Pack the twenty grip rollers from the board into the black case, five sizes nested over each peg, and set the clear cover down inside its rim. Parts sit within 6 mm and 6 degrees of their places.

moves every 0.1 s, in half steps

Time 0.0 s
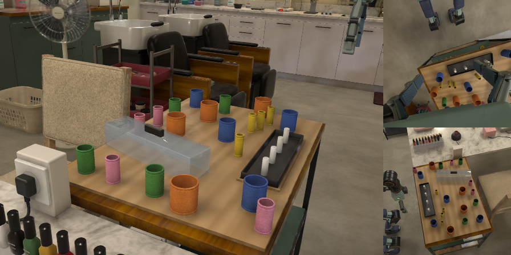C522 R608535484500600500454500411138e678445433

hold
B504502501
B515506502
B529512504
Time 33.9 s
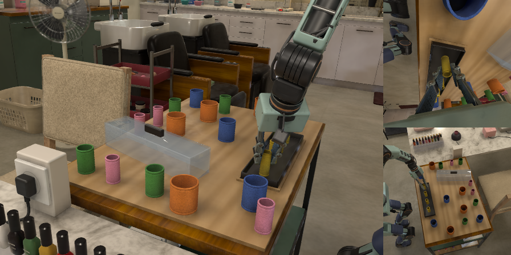C522 R553594445497589545400500493027e599460442

hold
hold
R500486500
R500460500
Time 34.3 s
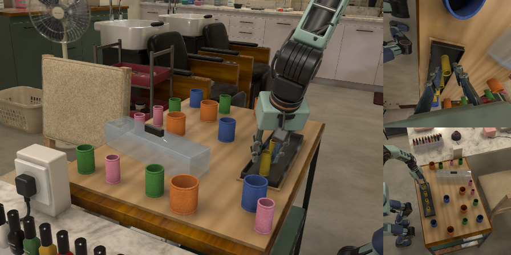C522 R553592444497589545400500493035e600459441

R500442500
R498440504
R487456514500498500500
R470478533500496500500e507500517
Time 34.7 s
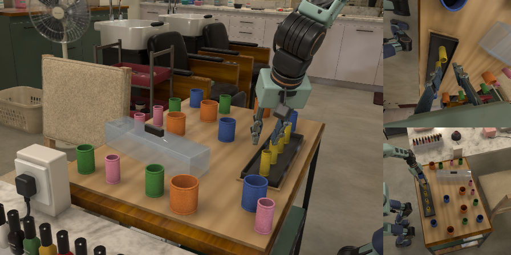C522 R551581447496589545400500492035e609454440

R452496553500494500504e487512530
R436500569500492500500e479518535
R429500577500488500510e476522539
R425500582500486500500e477524541
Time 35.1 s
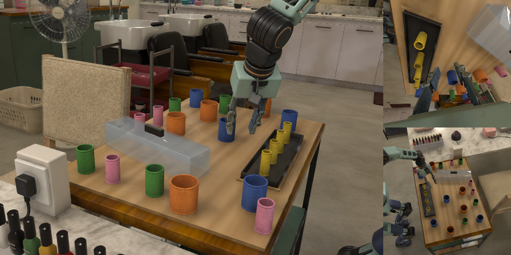C522 R537581461494589544401501485045e605458448

R424500585501486502504e477526541
R423498583501484502500e477528541
R423498583501484502500e477532541
R425500582501484502500e475536542
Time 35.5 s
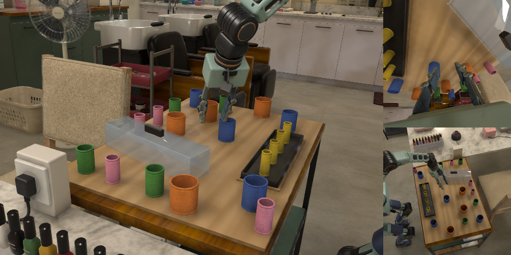C522 R521581480489590543403501475049e600464457

R425500582501484502500e475538542
R423498583501484502500e475542542
R422498581501484502500e474548543
R422500581502484503500e473552541
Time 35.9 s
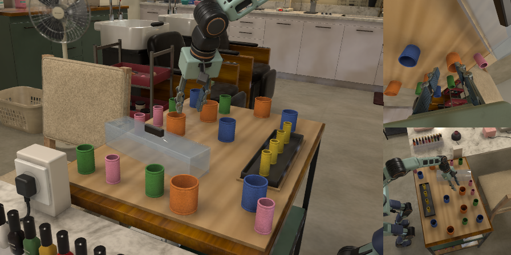C522 R504581497485590542407501464049e594474467

R422500581502484503500e472558539
R422500581501484502500e467566535
R425498575501486502500e466568529
R430500567502490503500e464570522
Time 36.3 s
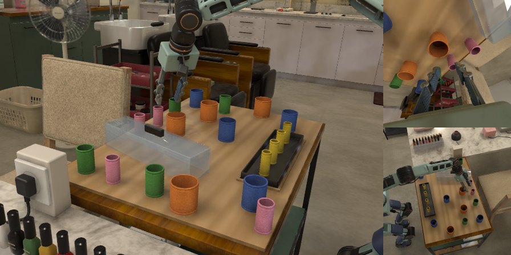C522 R488581515481590540411501455049e587489475

R445502554502492503500e468560513
R461504536
R474504519501496502500
R486508508
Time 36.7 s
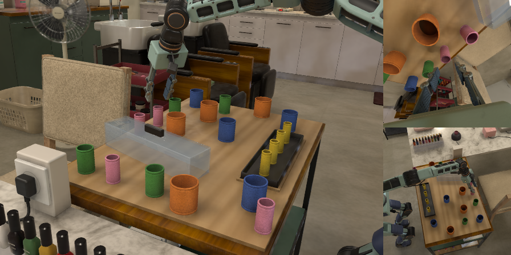C522 R481582522479590539412500452049e581500476

R495508503
hold
R499500498501500502500
hold
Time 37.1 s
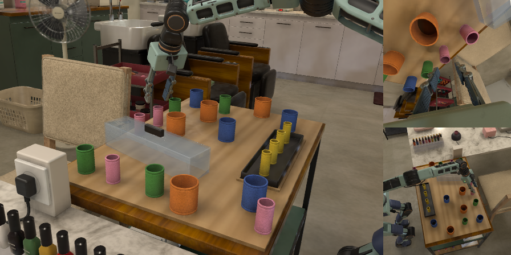C522 R481583522478589540412500452049e581500476

hold
hold
R500518500
R501536497
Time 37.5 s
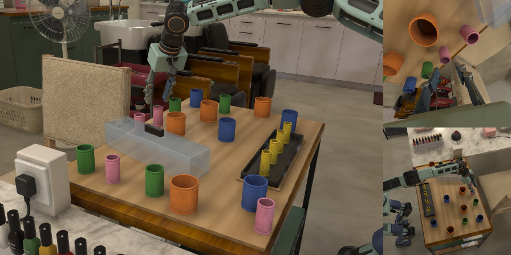C522 R481585522478589540412500452049e580501476

R501550497
R499550498
R500540500
R500528500500500500460
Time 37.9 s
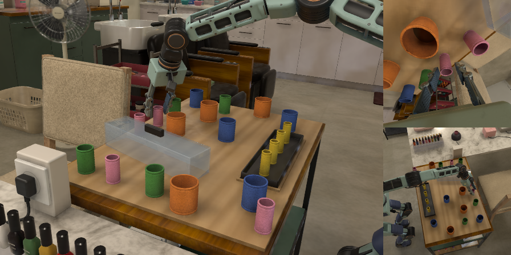C522 R481595522478589540412500452049e579505477

R501514502500500500460
R501506502500500500460
R501502502500500500462
R500500500
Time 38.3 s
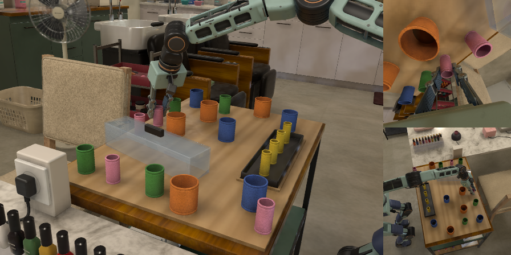C522 R481596522478589540412500452030e579506477

hold
hold
R502474499
R506444499
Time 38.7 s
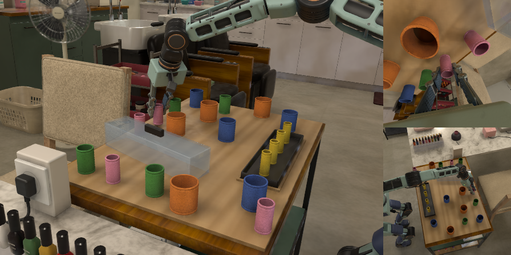C522 R481592522478589540412500452030e579504477

R526420492500504500500e529444502
R548418487500510500500
R572432480500512500500
R589454475499514498500
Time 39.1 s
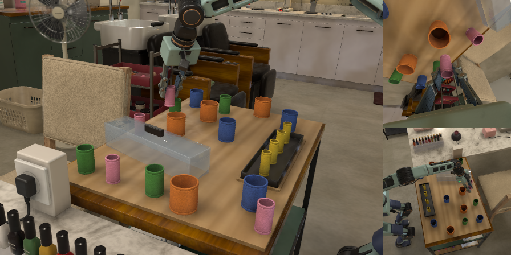C522 R493577519480588542410499457030e588488476

R602476472498516497500
R608488471498516497500e563428485
R608496471499516498500e561434482
R606500472499518498500e555442476
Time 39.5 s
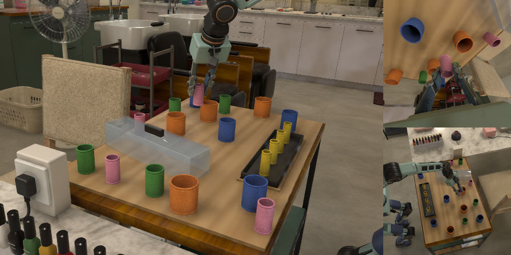C522 R515574513484589544405499468030e602471472

R607502469498518497500e552446470
R607502469498518497500e550450467
R607502469499518498500e550452462
R608502471499518498500e551456460
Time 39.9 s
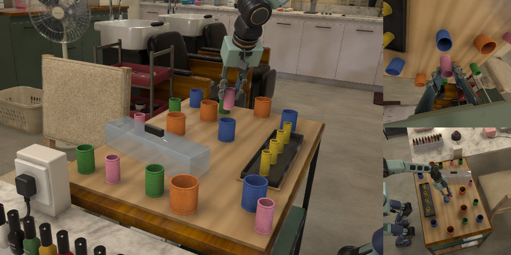C522 R538574506490589545402499480030e613460464

R608500471497518499500e552460457
R607500469497518499500e551464455
R607502469499516498500
R602502470499514498500
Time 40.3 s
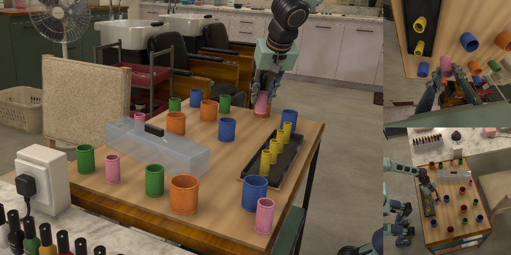C522 R561574500495589546400499491030e625451454

R593504473499514498500
R581504477499512498500
R560508484
R538508490499504498500
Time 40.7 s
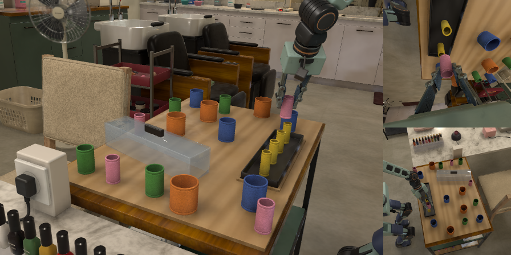C522 R576575496498589546400499497030e633447444

R518512495
R505512497
R500508500
hold
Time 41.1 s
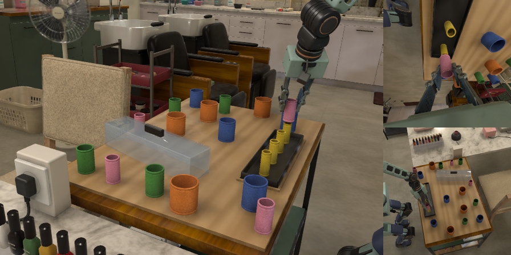C522 R577577495499589546400500498030e632447445

R500500500
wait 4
R499504498
R499508498
R499508498
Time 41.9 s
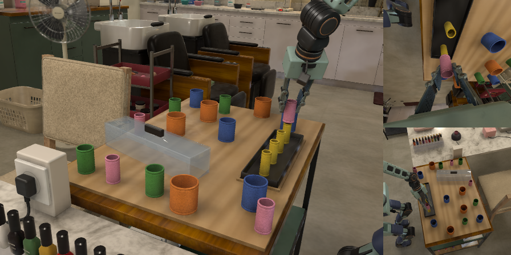C522 R577577495499589546400500498030e632447445

R500508500
R500512500
R500516500
R500526500
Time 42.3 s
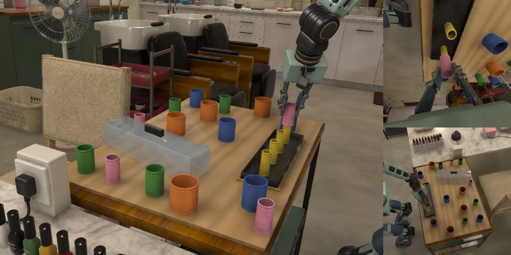C522 R577580495499589546400500498030e630448447

R500536500
R500544500
R500544500
R499538498
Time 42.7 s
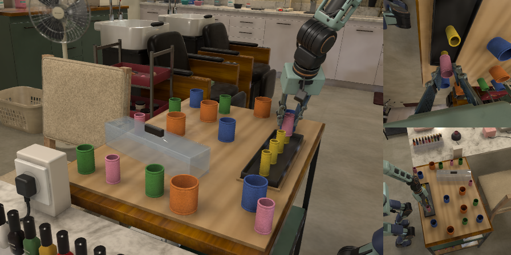C522 R577589495500589546400500498030e623451453

R500530500e481516527
R500520500
R500512500
R500506500
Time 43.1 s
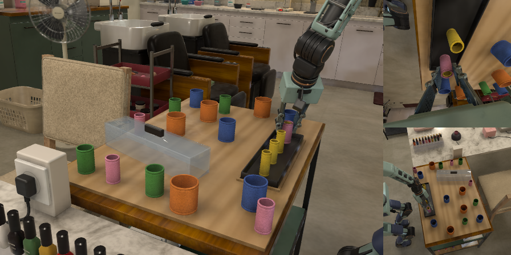C522 R577594495499589546400500499030e620454457

hold
hold
hold
R500500500500500500513
hold
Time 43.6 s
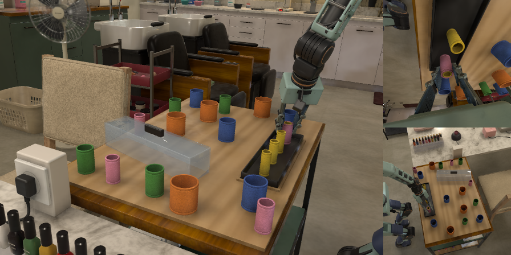C522 R577594495499589546400500498031e620454458

hold
hold
hold
hold
R500486500
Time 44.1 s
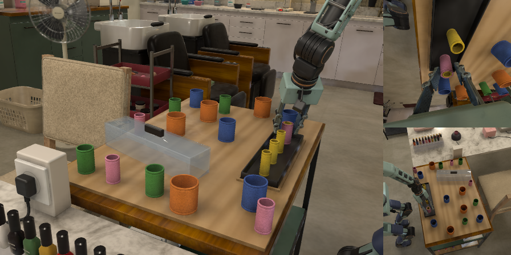C522 R577594495499589546400500498043e620454458

R500462500
R499444498
R499440498
R487454501500498500500
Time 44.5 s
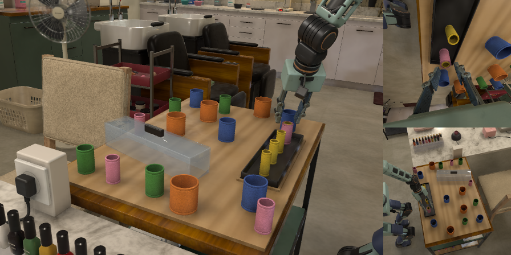C522 R577584495499589546400500498043e628449450

R465474504500494500500
R439494507499488498500
R415500509499484498500
R402500510500480500500
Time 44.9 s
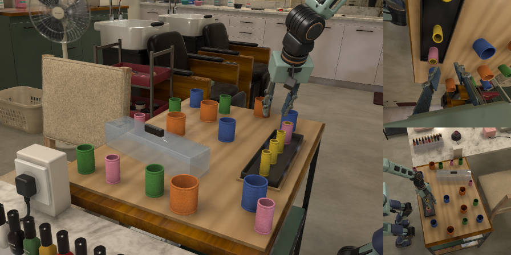C522 R565581496496589545400500491043e625451453

R394500507501476502500e459528542
R396500506501472502500
R395500509501472502500
R392500508501470502500
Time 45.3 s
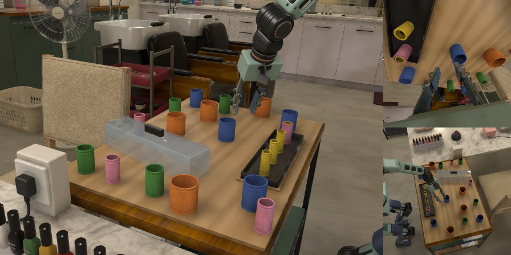C522 R543581498488589543404501472043e615457461

R391500507501470502500
R395500509501470502500e462540538
R394500507501468502500
R395500509499468503500
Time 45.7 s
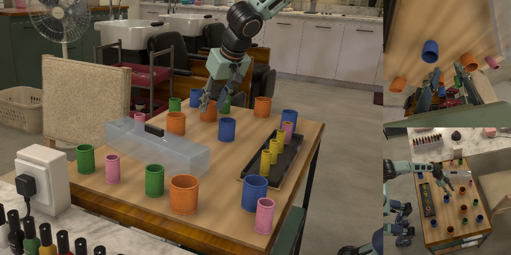C522 R520581499479589540413501451043e606466469

R393500506499470503500
R392500508501470502500
R392500508501470502500e455562530
R394498507501472502500e455566526
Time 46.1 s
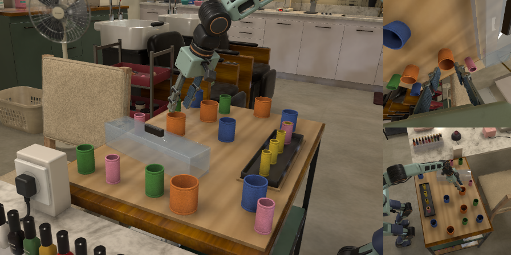C522 R497581500471590533425501433043e596478475

R394498507501474502500e450570517
R397500505502476503500e448570506
R412502506502480503500
R431502504502486503500
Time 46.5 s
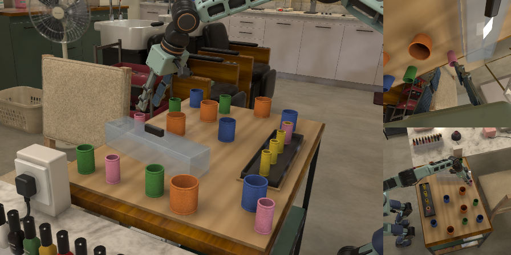C522 R476581502466590528438501422043e585494477

R454502503501492502500
R471504502501496502500
R485508502
R494508501
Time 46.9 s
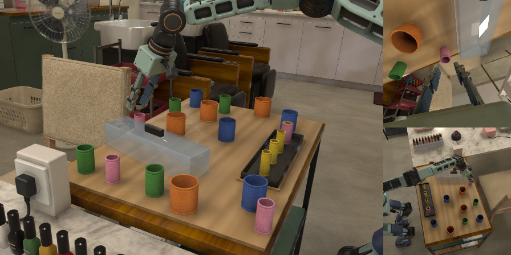C522 R469583502464589527441500419043e580501476

hold
hold
hold
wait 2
R502508499
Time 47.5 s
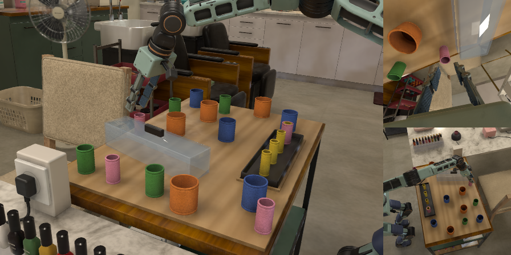C522 R469583502464589527441500419043e580501476

R503518498
R502526499
R500528500
R500534500
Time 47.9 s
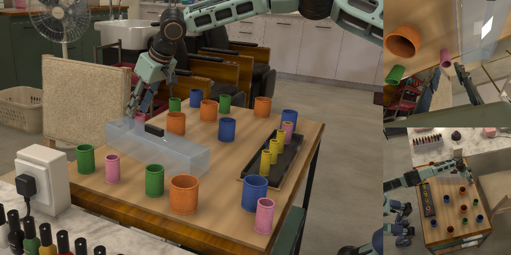C522 R469588502464589527441500419043e580502476

R502540499
R500536500
R500524500500498500460
R500510500500500500460
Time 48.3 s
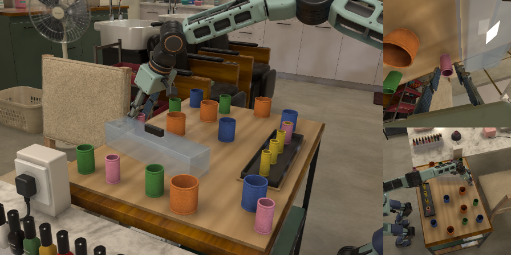C522 R469595502464589527441500419043e578505476

R500506500500500500460
R500502500500500500463
hold
hold
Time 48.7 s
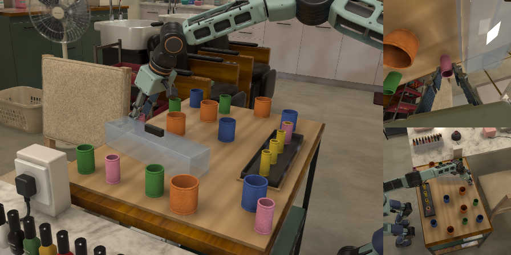C522 R469595502464589527441500419031e578505476

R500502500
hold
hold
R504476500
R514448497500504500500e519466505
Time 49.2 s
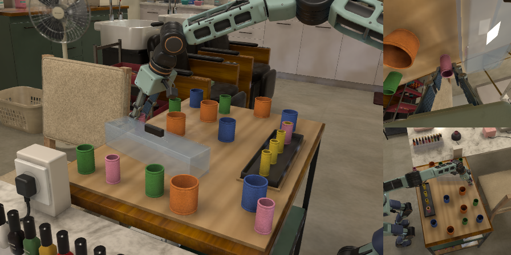C522 R469594502464589527441501419030e579504476

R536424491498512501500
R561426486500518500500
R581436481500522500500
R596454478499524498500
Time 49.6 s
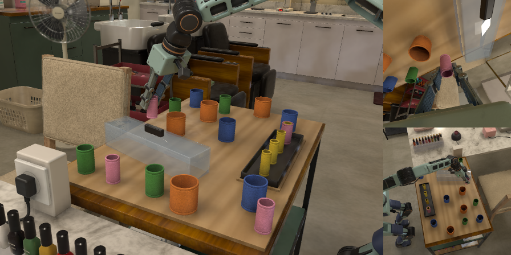C522 R481579499466588531432500427032e589487475

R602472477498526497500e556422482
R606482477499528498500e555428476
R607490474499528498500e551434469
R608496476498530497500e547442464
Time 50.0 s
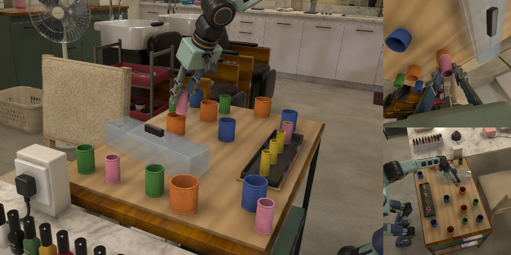C522 R503574494472589537419499441031e601470470

R608498476498530497500e545448461
R607500474499530498500e543452462
R607500474499530498500e543456462
R607500474499530498500e544460459
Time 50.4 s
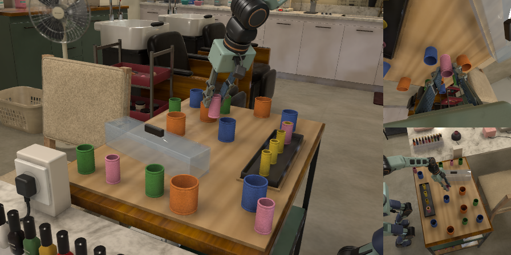C522 R526574489481589542409499460030e611459461

R607502474499530498500e543466457
R607502474499528498500e544468456
R607500474499528498500
R607500474499526498500
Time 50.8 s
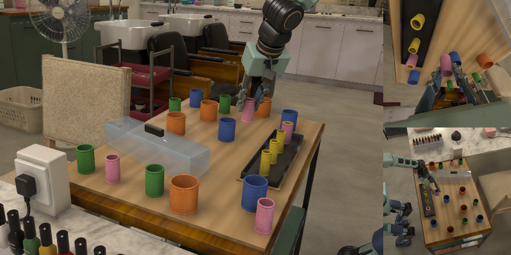C522 R549574483489589545402499479030e621451451

R599502476499522498500
R585506479498518497500
R560508484498512497500
R538510490499508498500
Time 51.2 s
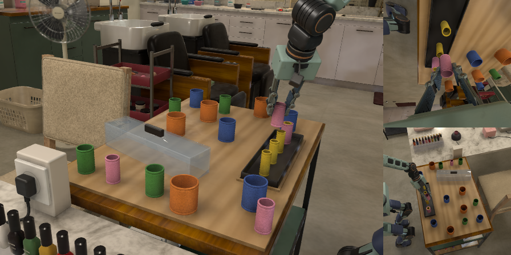C522 R567574479496589545400500491030e630447442

R519512496
R506512499
hold
hold
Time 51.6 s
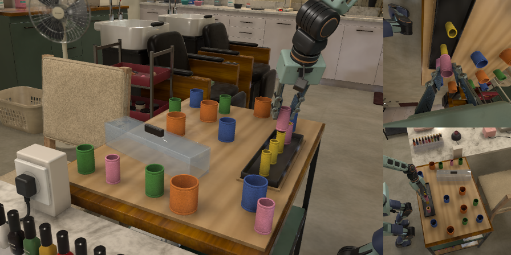C522 R569577478497589545400500493030e629447442

hold
hold
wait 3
R499502498502500499500
R499504498
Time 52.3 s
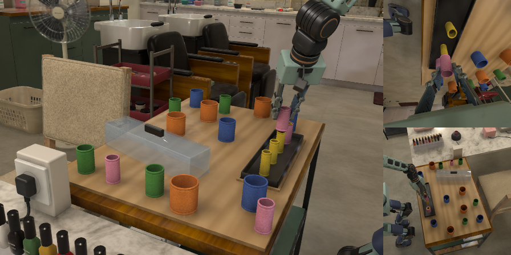C522 R569577478497589546400500493030e629447442

R499506498
R500508500499500498500
R500512500
R500516500
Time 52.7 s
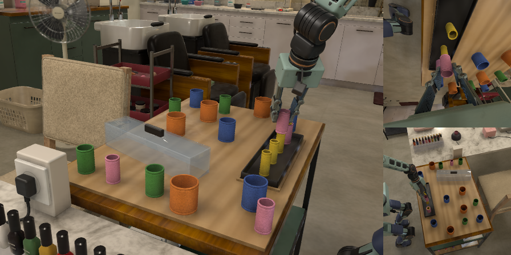C522 R569579478498589545400501493030e627448444

R500526500
R500536500
R500544500
R500546500e463520532
